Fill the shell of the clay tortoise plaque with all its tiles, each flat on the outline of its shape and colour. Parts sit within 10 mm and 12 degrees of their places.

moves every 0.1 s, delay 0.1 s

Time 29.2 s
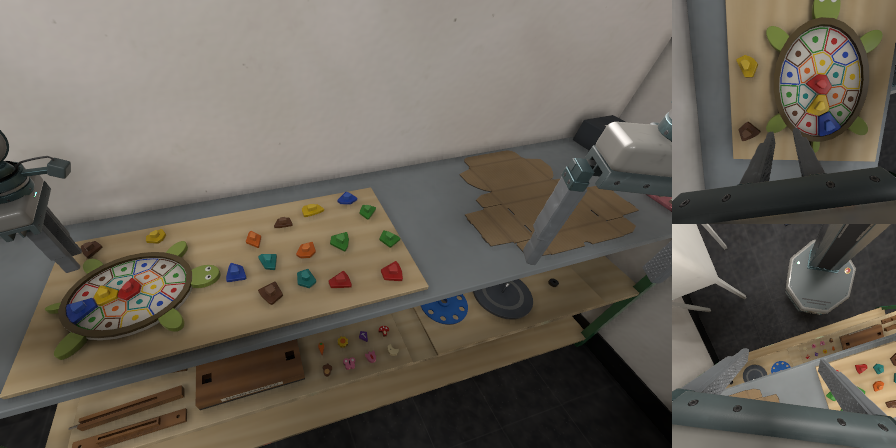C545 R578580312500600500402500520128e650533274 L366627357501600499546499411033e338553277

Re500502501 L481511541501495501500e513492536
L487514528
L493511515
L497505506501499501500
hold
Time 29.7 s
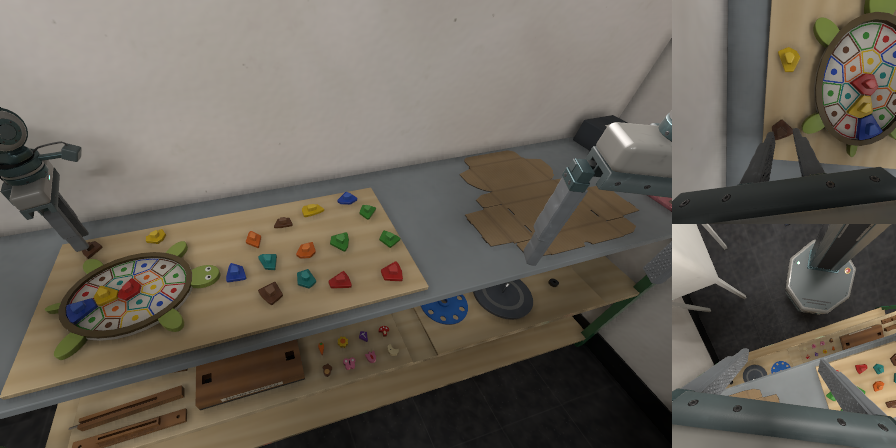C545 R578580312500600500402500520128e650534274 L360632369500600500550499413033e342551287

hold
hold
L501506499
L501512499
L501513499
L501510499
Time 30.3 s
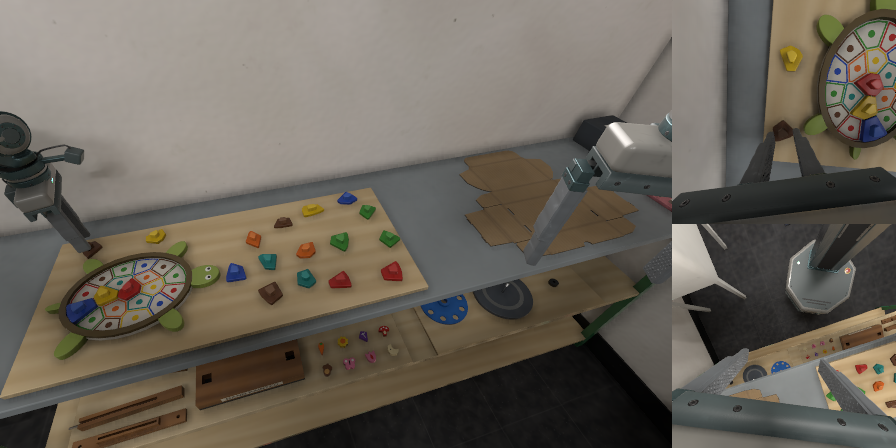C545 R578580312500600500402500520128e650534274 L360634369500600500550500414033e342551287

L500505499
L500502499
hold
L501499499
L501499499501500500466
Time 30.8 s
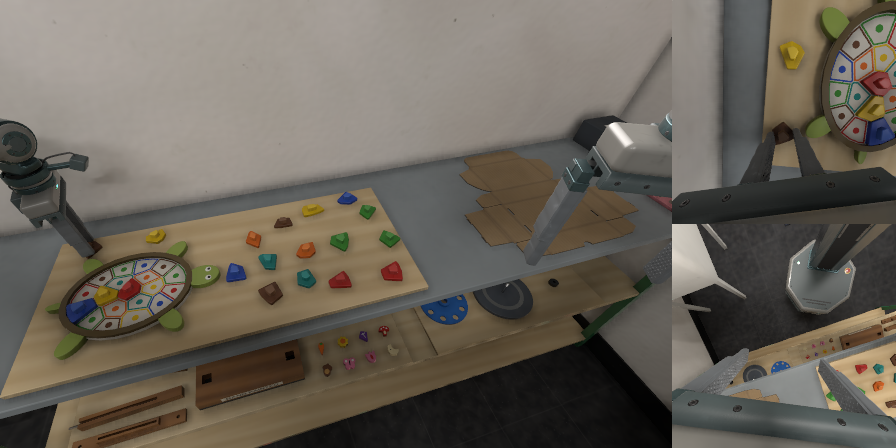C545 R578580312500600500402500520128e650534274 L360637369500600500550500414033e342552288

hold
hold
L500499499500500500500
hold
hold
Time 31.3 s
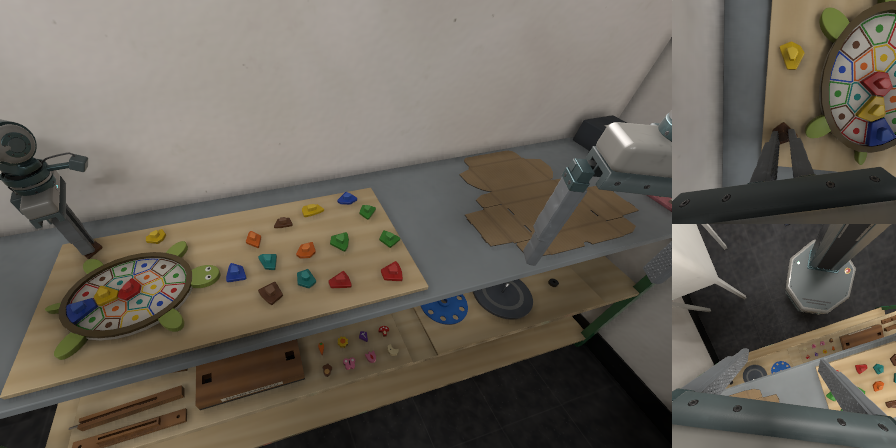C545 R578580312500600500402500520128e650534274 L360637369500600500550500414017e342552287

L501487499
L501476498500501500500
L503467496500506500500
L506467492500513500500
L512475486500525500500
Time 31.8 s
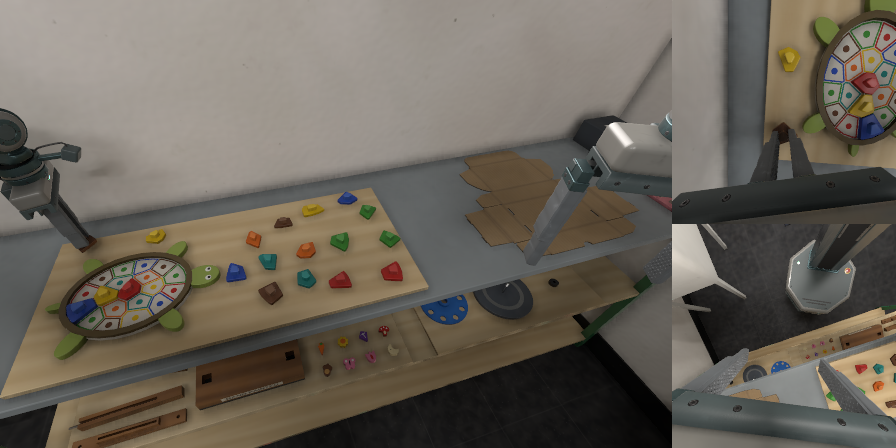C545 R578580312500600500402500520128e650534274 L361628368500600500545500411017e342551285

L516485481500536500500
L519493478500543500500
L520496476500546500500
L520498476499547500500
L520498475499547500500
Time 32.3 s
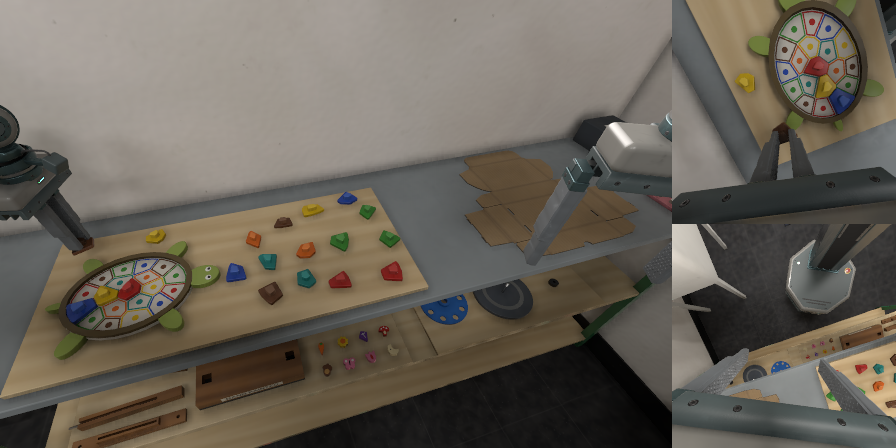C545 R578580312500600500402500520128e650534274 L368625360500600501488501401017e339552279

L520499475499547500500
L520499476500547500500
L518501478500543500500
L516502481500538500500
L512502485500528500500
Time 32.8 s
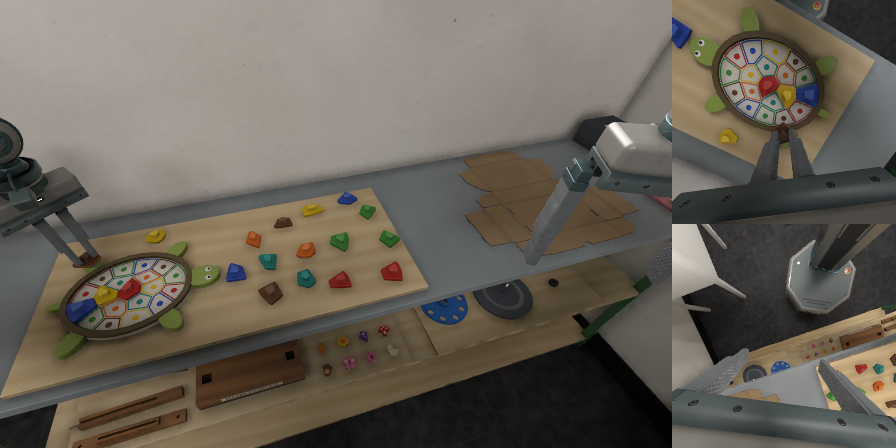C545 R578580312500600500402500520128e650534274 L375625351500600500430500428017e338553274

L509502490500519500500
L505510494500510500500
L502518497
L501518498
hold
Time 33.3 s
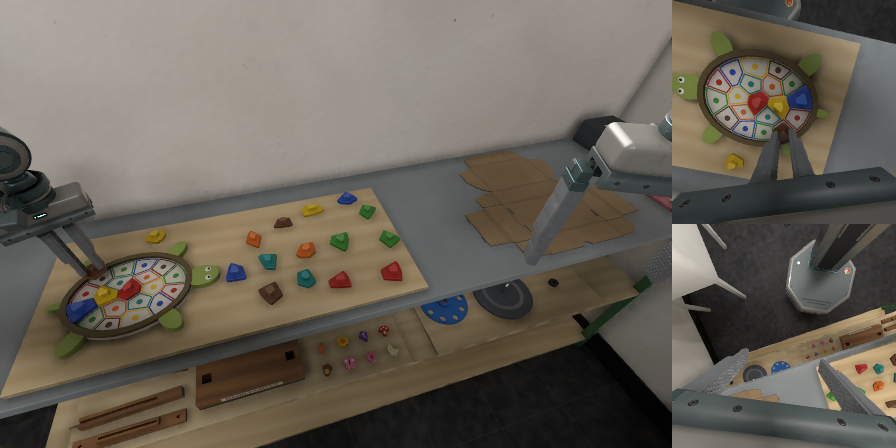C545 R578580312500600500402500520128e650534274 L378630348500600500419500441017e338554274

L500503499500500500500
hold
hold
hold
L501500499
L501502499
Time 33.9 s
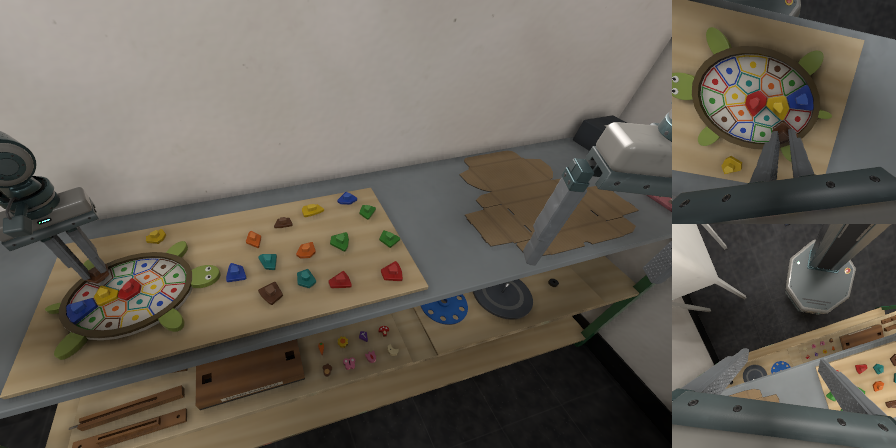C545 R578580312500600500402500520128e650534274 L377632348500600500419500441017e338554274

L501504499
L501505499
L501505499
L501505499
L500504499
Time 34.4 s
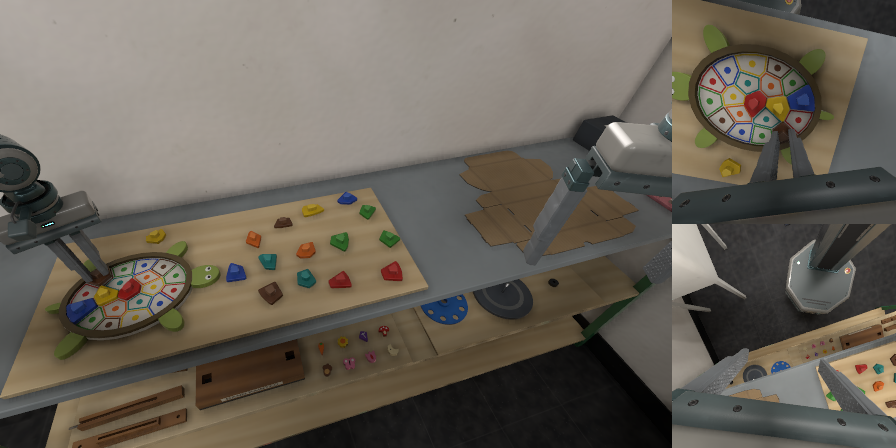C545 R578580312500600500402500520128e650534274 L378634348500600500419500441017e338554274

hold
L500500499500500500510
L501499499500500500508
hold
hold
